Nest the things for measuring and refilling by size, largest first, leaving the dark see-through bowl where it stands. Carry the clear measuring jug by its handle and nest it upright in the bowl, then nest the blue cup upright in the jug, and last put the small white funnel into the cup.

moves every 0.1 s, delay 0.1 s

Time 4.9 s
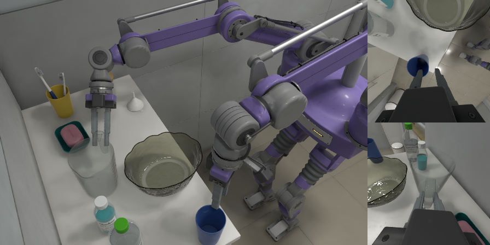C548 R438685391498565424400500502022e537634471 L518675341496600493552508585032e611598396

R508469500499509500500
R513463499500513500500
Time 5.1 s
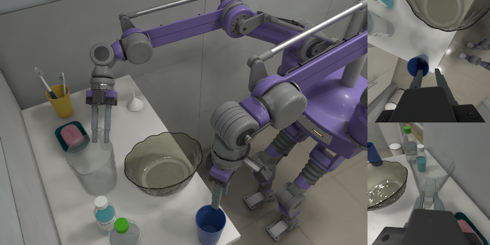C548 R439680391495564424400500507022e540628472 L518675341496600493552508585032e611598396

R517460499500517500500
R523462499499518500500
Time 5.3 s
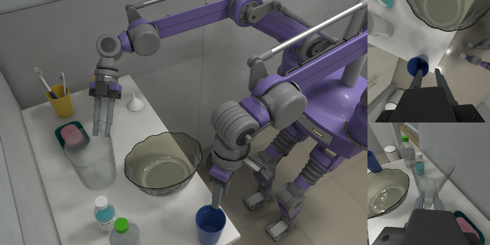C548 R441672390488565425401500516022e546618473 L518675341496600493552508585032e611598396

R529467498499518500500
R536475499499519500500
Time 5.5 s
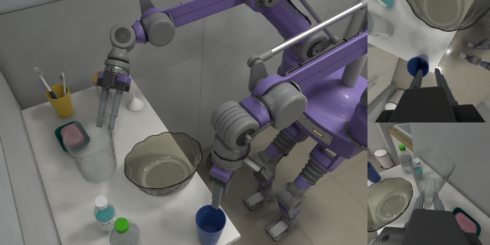C548 R446664390477565427405500530022e556607474 L519675341496600493552508585032e611598396

R543482499500519500500
R548490498500519500500
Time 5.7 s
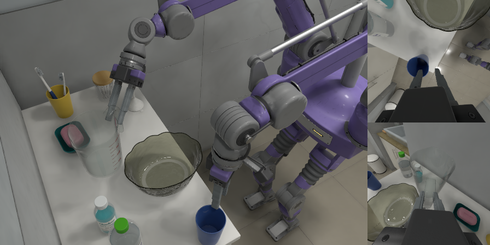C548 R456657390464564432412500547022e573594478 L518675341496600493552508585032e611598396

R550495497500519500500
R551499497500519500500
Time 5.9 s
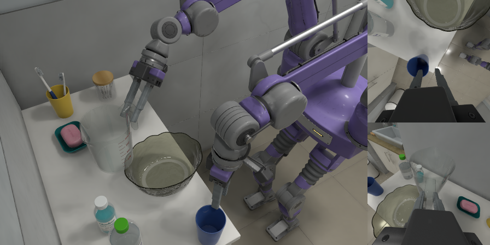C548 R464656389456565437418500557022e579591479 L519675341496600493552508585032e611598396

R550501497499519499500
R547504496499518499500
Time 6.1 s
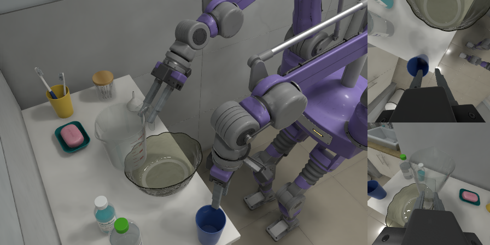C548 R475655389447565445427499569022e589587483 L519675341496600493552508585032e611598396

R541506496500516500500
R532507496500514500500
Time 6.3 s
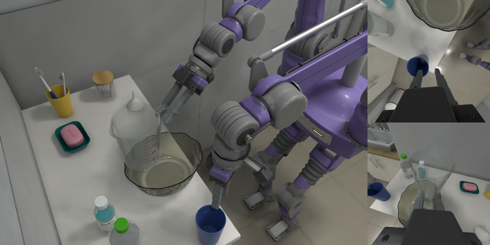C548 R486656388441565452437500578022e595585486 L519675341496600493552508585032e611598396

R523507497499511500500
R513505498499506500500
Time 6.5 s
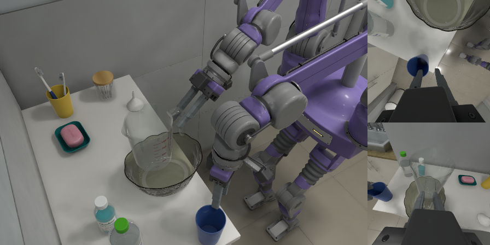C548 R495658386435565460448500585022e597585487 L519675341496600493552508585032e611598396

R506503500500503500500
R502501500
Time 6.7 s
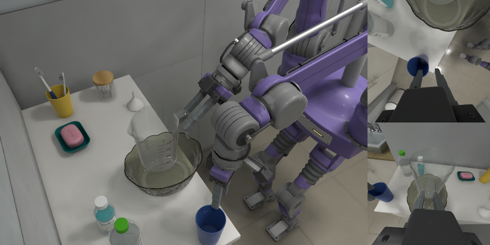C548 R497659386433564462451500587022e598585488 L519675341496600493552508585032e611598396

R501500500
hold
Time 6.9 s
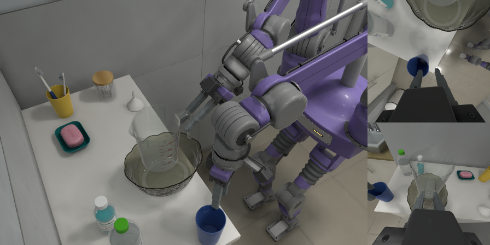C548 R498659386433565463452500588022e598585487 L519675341496600493552508585032e611598396

hold
R500505500 L500505500
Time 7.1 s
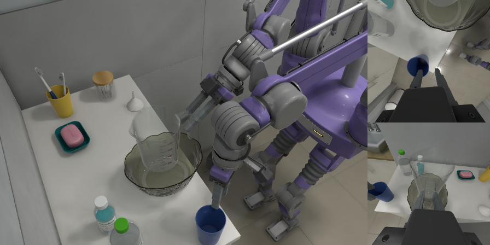C548 R498659386433565463452500588022e598585487 L519675341496600493552508585032e611598396

R500513500 L500511499
R499524500 L499518498
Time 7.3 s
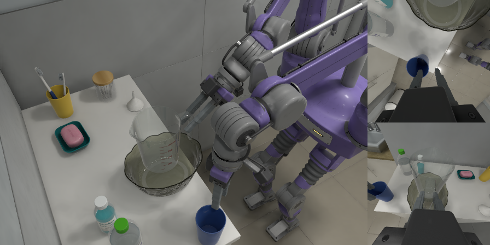C548 R498661386433565463452500588022e597585487 L519677341496600493552508585032e611598396

R499533500 L499524498
R500538500 L499525498
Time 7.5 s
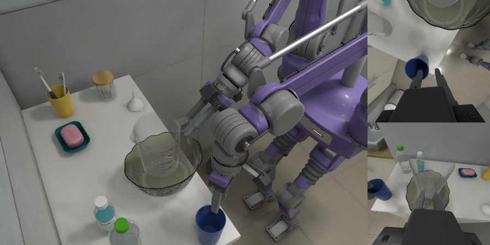C548 R497667386433565463452500588022e596585485 L518681340496600493552508585032e610599395

R500537500 L499521498500500500468
R500530500 L499514499
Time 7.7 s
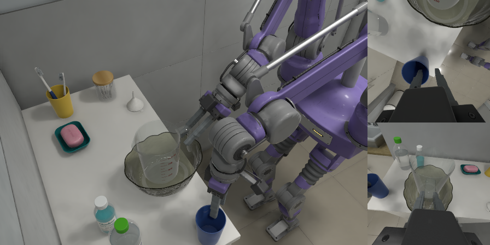C548 R497676386433564463452500588022e593586482 L518686340496600493552508585032e609600395

R501521500 L500507500
R501512500 L500503500
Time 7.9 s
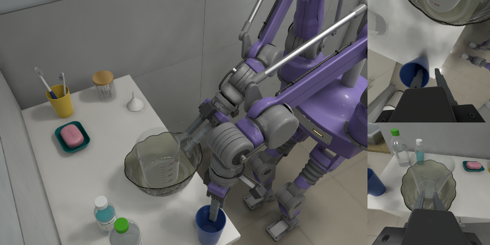C548 R497682386433565463452500588022e591588479 L518689340496600493552508585024e608600394

R501505500
R500502500
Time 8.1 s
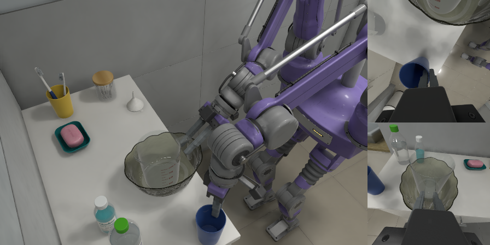C548 R497684386433564463452500588022e589588477 L518689340496600493552508585004e608601394

R500501500
hold
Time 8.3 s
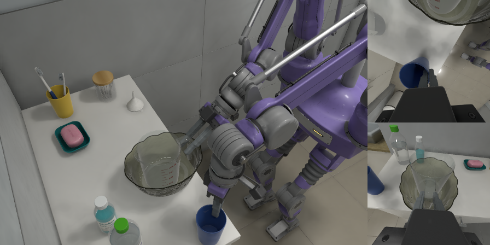C548 R498684386433564463452500588022e589588477 L518689340496600493552508585003e608601394

hold
R500501500500500500523
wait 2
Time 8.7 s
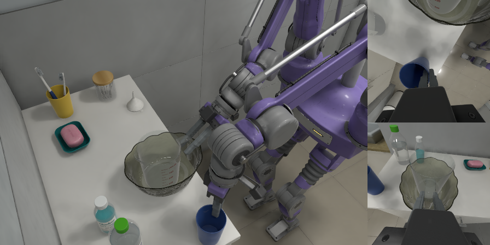C548 R498684386433564463452500588026e589588477 L518689340496600493552508585003e608601394

hold
hold
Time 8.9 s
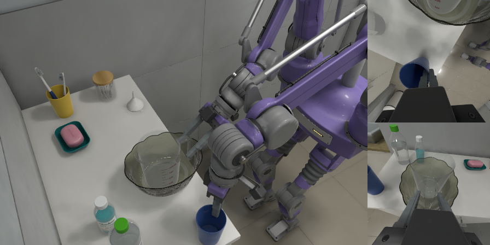C548 R498685386433564463452500588045e589588477 L518689340496600493552508585003e608601394

hold
R502497501 L500497501
R505493503 L499491502
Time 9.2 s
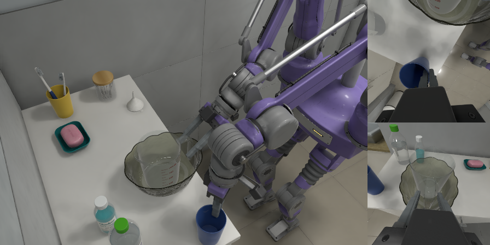C548 R498685386433564463452500588045e589588477 L518689340496600493552508585003e608601394

R509486505501500499500 L497481505500500501500
R514478508501500498500 L494470508
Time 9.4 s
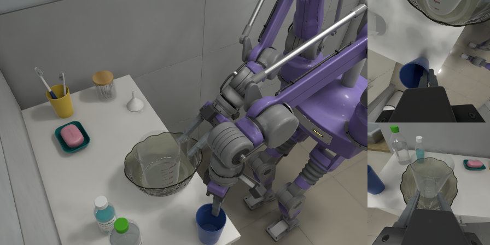C548 R498683387433564463452500588045e590588478 L518688340496600493552508585003e608600394

R514473513502500496491 L491461513500500502500
R510472518503500495500 L488456518499500502500
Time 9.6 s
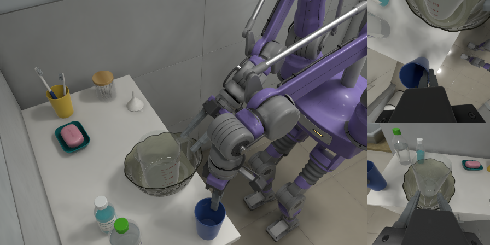C548 R501678388434566464452500588045e594586482 L516681342495600493552508585003e609599395

R501476524504500494500 L485454522499500503500
R491485529504500492500 L483454524499500503500
